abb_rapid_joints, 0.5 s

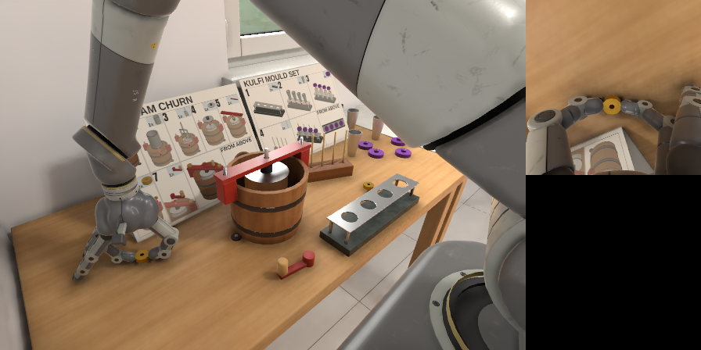R joints -12 50 1 95 -11 40 -55, 627 129 6, 1 1 -100, 54 84 1, 25, tips 0 -28 157, 30 116 164, 0 21 159, -30 115 164. Torso joints 752. Camera 102 248 503, 63 -57 -52, -67 -74 -1
MoveAbsJ [-12.2,50.5,0.6,94.9,-10.7,39.8,-54.7], vmax, fine, tool0;
g_MoveTo 25.3;
Set_thumb [0.0,-27.7,157.3];
Set_index [30.3,116.0,164.5];
Set_middle [0.0,20.9,159.4];
Set_ring [-30.3,115.5,164.1];
Set_torso [752.0];

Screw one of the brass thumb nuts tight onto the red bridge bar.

MoveAbsJ [-11.8,48.4,0.9,96.0,-12.2,41.2,-57.1], vmax, fine, tool0;
g_MoveTo 10.0;
Set_thumb [0.0,-21.5,155.4];
Set_index [30.3,107.2,170.5];
Set_middle [0.0,13.5,157.0];
Set_ring [-30.3,103.2,171.9];
